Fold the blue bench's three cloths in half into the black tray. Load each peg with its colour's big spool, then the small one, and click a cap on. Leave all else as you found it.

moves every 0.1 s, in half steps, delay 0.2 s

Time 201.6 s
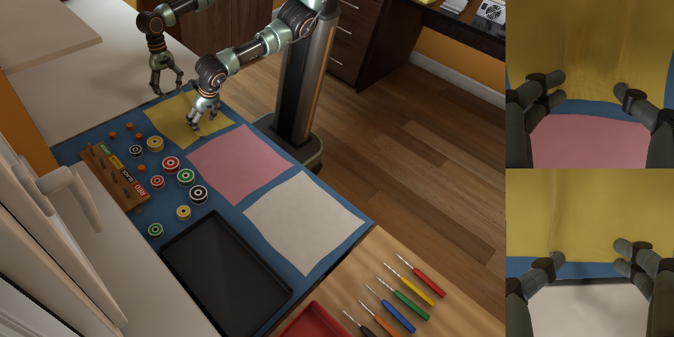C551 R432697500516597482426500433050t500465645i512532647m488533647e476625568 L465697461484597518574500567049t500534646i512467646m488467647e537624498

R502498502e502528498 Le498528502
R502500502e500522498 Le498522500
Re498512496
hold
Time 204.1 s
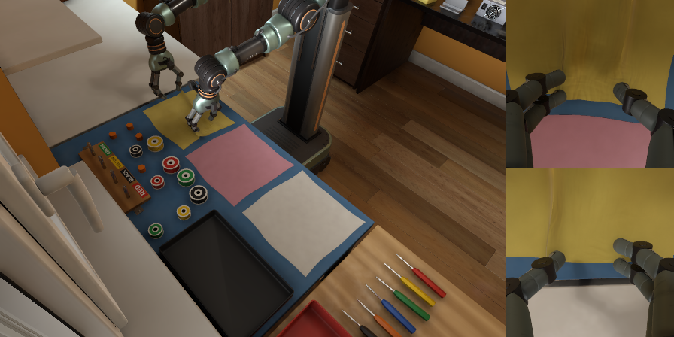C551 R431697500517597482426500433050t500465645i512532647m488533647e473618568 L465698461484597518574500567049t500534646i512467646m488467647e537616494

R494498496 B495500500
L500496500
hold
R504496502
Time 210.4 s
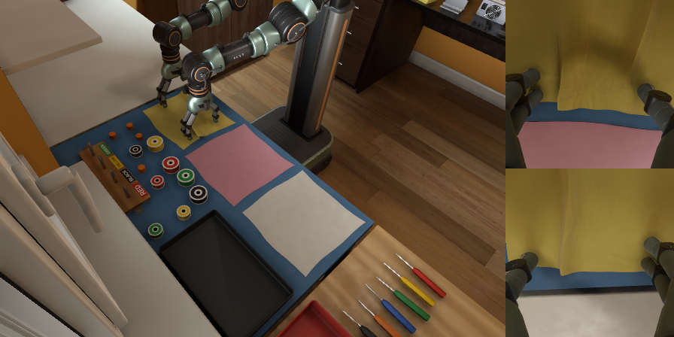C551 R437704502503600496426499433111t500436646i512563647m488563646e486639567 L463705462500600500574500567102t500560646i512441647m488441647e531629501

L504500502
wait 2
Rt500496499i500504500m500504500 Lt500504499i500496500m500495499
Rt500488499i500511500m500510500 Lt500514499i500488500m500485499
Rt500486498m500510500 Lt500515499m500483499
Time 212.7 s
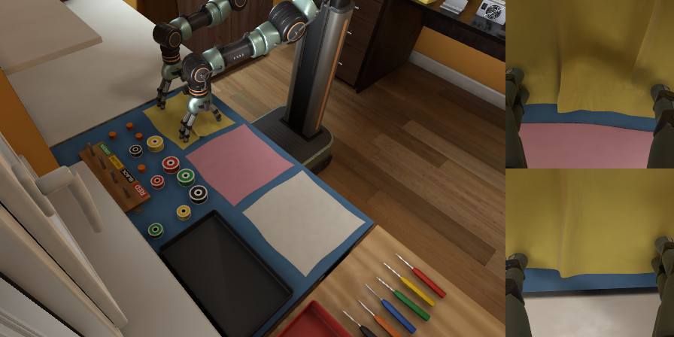C551 R437705502503600496426499433126t500424645i512574647m488575646e485639567 L463705462500600500574500567126t500575646i512425646m488426646e531628501

R500496500498500502500 L504498502498500502500
R502496502496500504500 L504498502496500504500
L504498502496500504500m500501500
L504498502496500506500m500499500
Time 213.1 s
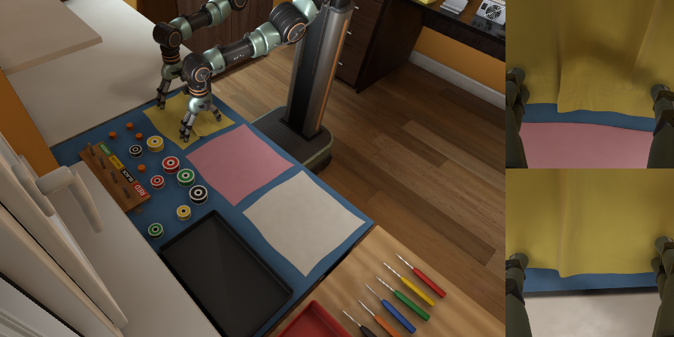C551 R437705502502600495426498433126t500425645i512574647m488574646e485639567 L463705462499600499574501567126t500575646i512426647m488427647e531629501

R502500500 L502498502496500506500t500500499
L502500502496500504500
L502500502496502504500
hold
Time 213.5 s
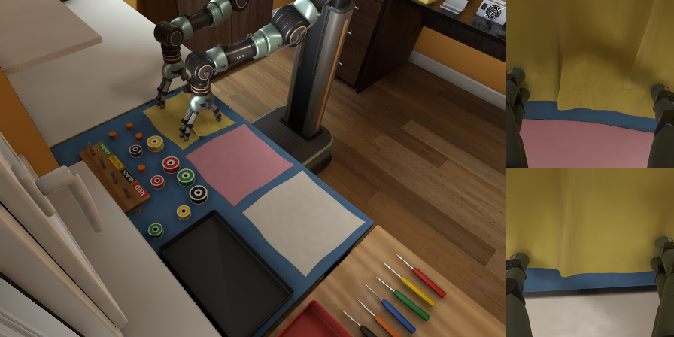C551 R437704502502600494426497433126t500425646i512574647m488574647e486640568 L463704462496600497574505568126t500575645i512426647m488426647e533633504

hold
Lt500500501
hold
hold
R502500502498500502500t500501500 L502502500500500502500
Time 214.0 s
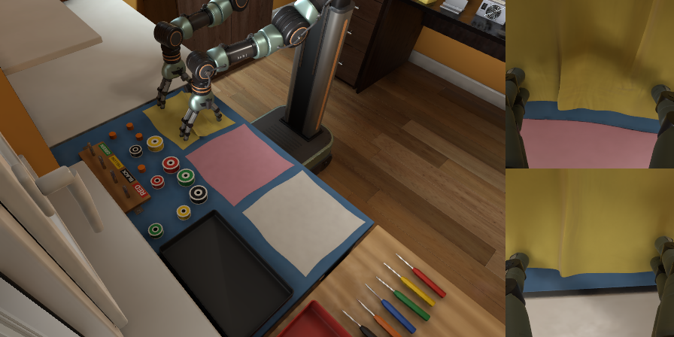C551 R437704502502600494426497433126t500425646i512574647m488574647e486640568 L463704462495600496574507567126t500575645i512426647m488426647e534634505

Rt500499500
R502500502496500500500t500499500 L504502500502500504500
R502500502494500500500t500499500 L504502502504500506500
R502500504494500500500t500500499 L506502502504500506500t500499500
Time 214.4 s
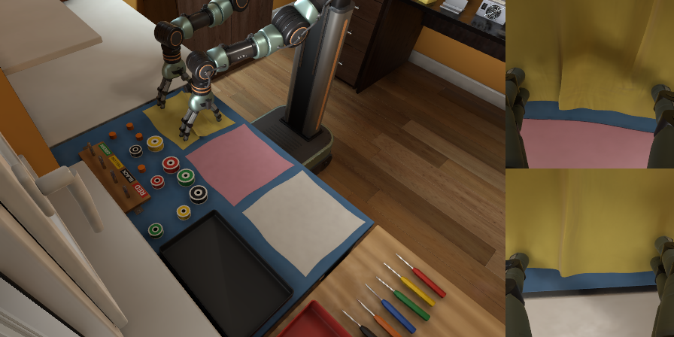C551 R437704502501600494426497433126t500425646i512574647m488574647e487641568 L463704462495600496574506567126t500575646i512426647m488426647e534634505

R502500504494502500500t500500499 L506502502504500506500
R504502504494502500500 L506502504504500504500
R504502504494500500500 L506502504502500504500
R504500504494500498500t500500501 L508502504502500504500t500501500
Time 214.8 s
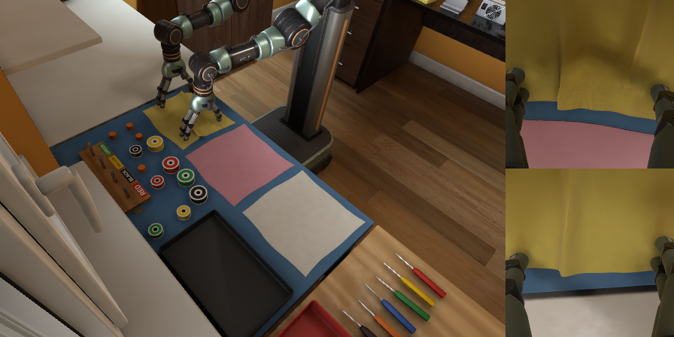C551 R437704502503599490426495433126t500425645i512574647m488574647e487642569 L464704462492600499574507567126t500574646i512426647m488426647e536635505

R504502504 L508502506502500504500
R504502504496502500500 L508502506502500504500t500503499
R506502506496500500500t500499500 L510504507
R508504506494500498500t500498499 L511504509502500502500t500504499
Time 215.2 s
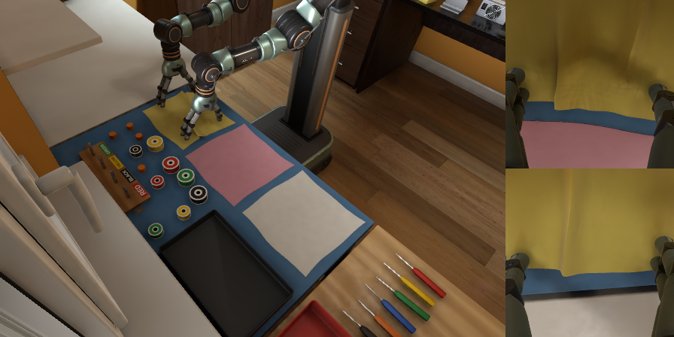C551 R438704503504599487426494433126t500426646i512574647m488574647e487643571 L464704463489599501574507567126t500573646i512426647m488426647e537637505

R507504508 L511504509502500502500t500505498
R509504509496500500500t500496499 L511504509502500502500
R509504509496500500500t500495498 L513504511502500502500
R509504509496500498500 L513502511t500504498
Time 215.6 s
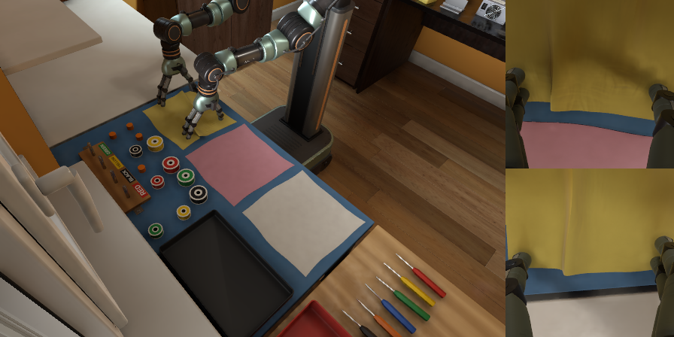C551 R438704503506599484426494433126t500428647i512574647m488574647e488644572 L465704464488599503574507567126t500574646i512426647m488426647e539639506

R509506509t500495498 L513502511500500502500t500504498
R509504509496500500500t500496498 L513502513
R509504509496500500500t500496498 L513500513500500502500t500503499
Rt500498499 L511500509
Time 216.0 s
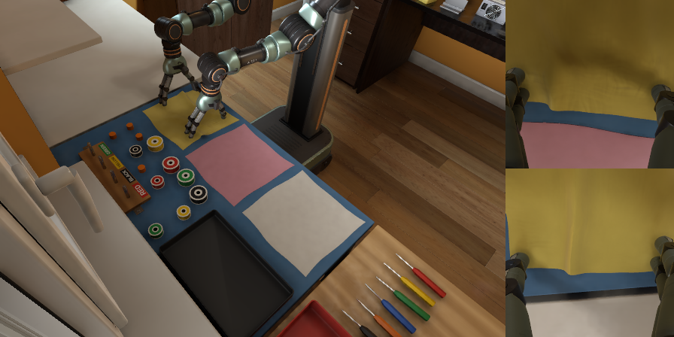C551 R439704504507598482426493433126t500425646i512574647m488574647e489646574 L468704466487599504574507567126t500576645i512426647m488426647e541641508

R504502506498500500500 L508500506
R504502504 Lt500501500
Rt500499499 L504502502
Lt500501500
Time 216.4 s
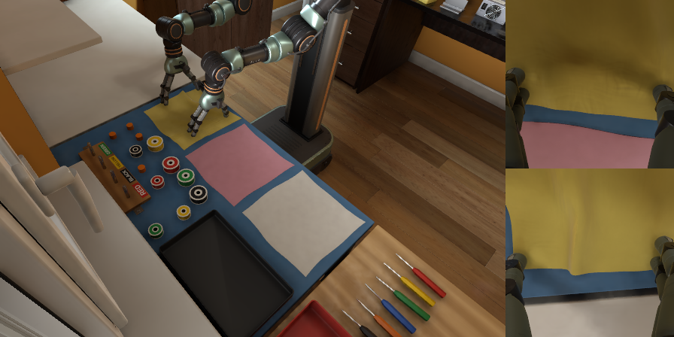C551 R440704505508598481426493433126t500423645i512574647m488574647e490647575 L469704467487599504574507567126t500577645i512426647m488426647e543643511

hold
Rt500499500 Lt500501500
Rt500500501 Lt500500499
R502502502498500500500
R502504504498500498500
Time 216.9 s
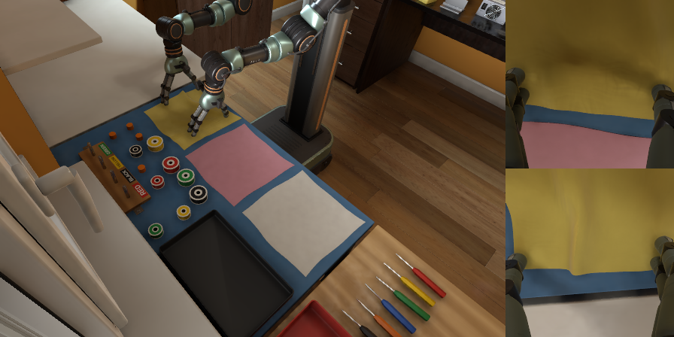C551 R440704505508598480426493433126t500424645i512574647m488574647e490647575 L469704468487599505574507567126t500576646i512426647m488426647e543643510

R502506504496500498500
R504506504496500498500t500500499
R506504506496500498500
R507504508 Lt500500501
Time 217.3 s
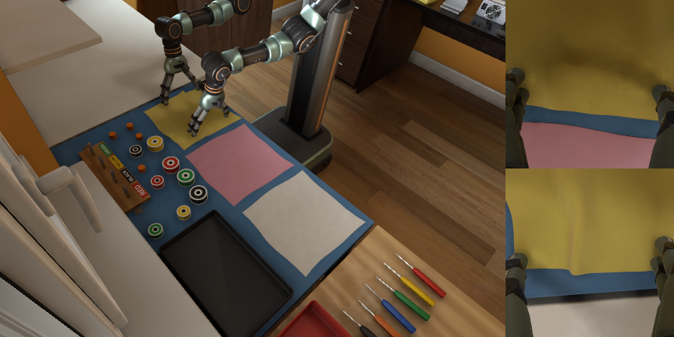C551 R440704505510597479426493433126t500424646i512574647m488574647e489647576 L470704468487599505574507567126t500576645i512426647m488426647e543643510

R509504509496500500500
R511504509496500500500t500499500 Lt500499501
R511506511496500498500t500498500
R511506511t500497499
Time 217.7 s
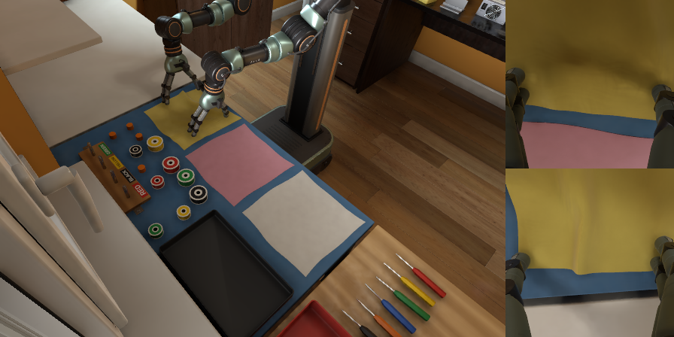C551 R441704506512597477426493433126t500427646i512574647m488574647e489648577 L469704468487599505574507567126t500576645i512426647m488426647e543643510

R509506509t500496499
Rt500495498
Rt500494498 Lt500499500
hold
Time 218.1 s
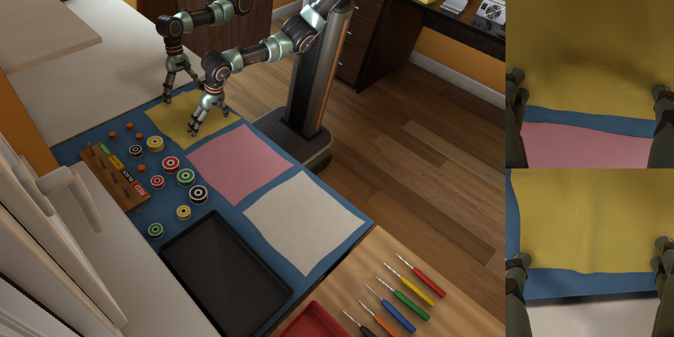C551 R443704507514596476426494433126t500428646i512574647m488574647e490649579 L470704468487599505574506567126t500576646i512426647m488426647e543643510

Rt500494498
hold
hold
hold
hold
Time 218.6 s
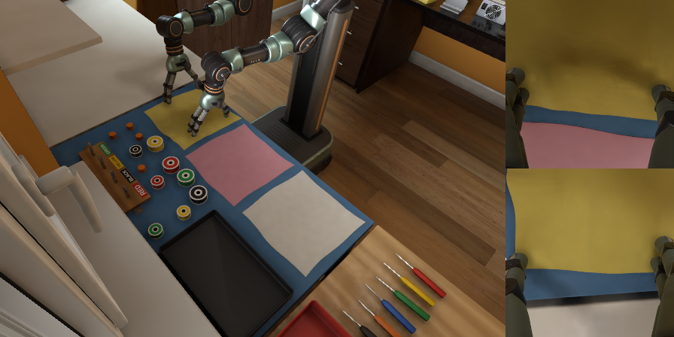C551 R443704507514596476426494433126t500424645i512574647m488574647e490649579 L470704468487599505574506567126t500576645i512426647m488426647e543643510

Rt500498499
R502502504t500509500i500491500m500492500 L502500500t500490501i500509500m500508500
R502500504t500513500i500488500m500488500 L500496500t500487501i500512500m500512500
R500492502500500500500i500489500m500489500 L498490498500500500500t500487501i500512500
R496484498t500512500i500489499m500490499 L496484498t500489500i500511499m500510499
R494484496500500500500t500509500i500489499m500489499 L498484498502500498500t500493500i500511500m500510500
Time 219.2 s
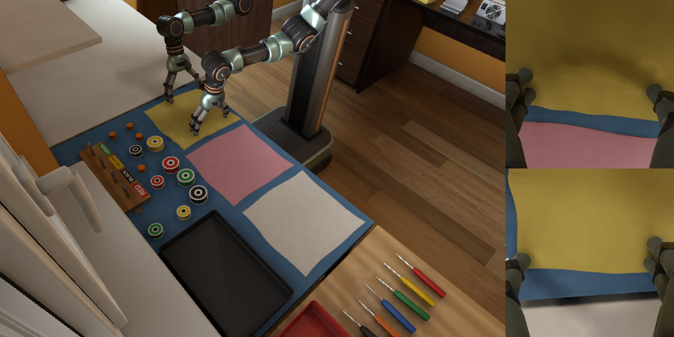C551 R443704508514596476426494433117t500431645i512564647m488564647e490649579 L470704468487599505574506567114t500567646i512436647m488436647e543643510

R496488498502500498500t500507500i500489500m500489500 L498488498t500495500i500511500m500511500
R498494500t500506500i500488500m500488500 L500492498500500498500t500495500i500512500m500511500
R498496498502500500500t500506500i500487500m500487500 L500496498t500494500i500512500m500511500
R496496496504500500500t500507500i500488500m500488500 L500496498t500492500i500512500m500511500
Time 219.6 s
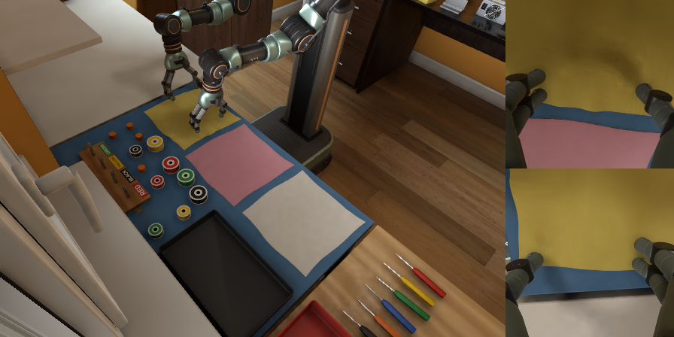C551 R442702507515596477426496433093t500442645i512552646m488552646e489648578 L469702467488599506574505567093t500558646i512448647m488447647e541642509

R496494496t500509500i500488500m500488500 L500496498500500498500t500492499i500512500m500511500
R498496498504500500500t500509500i500495500m500495500 L498496498t500491500i500505500m500512500
R498496498504500500500t500510500i500495500m500495500 L498496498500500498500t500491500i500505500m500505500
R496496496504500500500t500509500i500496500m500496500 Lt500491500i500504500m500505500
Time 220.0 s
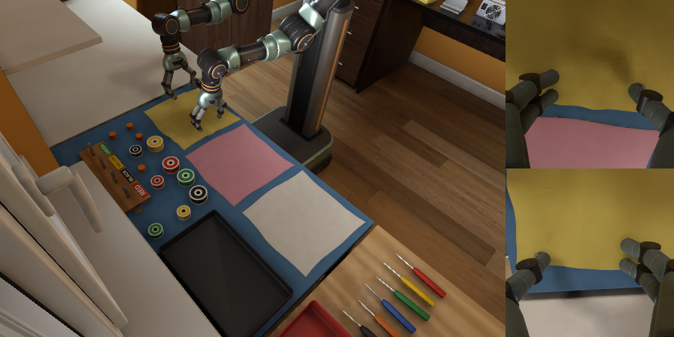C551 R441701506515597480426497433070t500451645i512538646m488538647e487647576 L468701466490599506574503567071t500549646i512462647m488460647e540641508

R496498496504500502500t500510500 L500496498498500498500t500491500
R496496496504500502500t500503500i500496500m500496500 L500496498498500498500t500498499m500504499
R498496496506500502500t500513498i500488498m500488498 L500496500498500498500t500488498i500511498m500512498
R496496496506500502500t500502500i500498500m500498500 L500498500t500498500i500501500m500501500
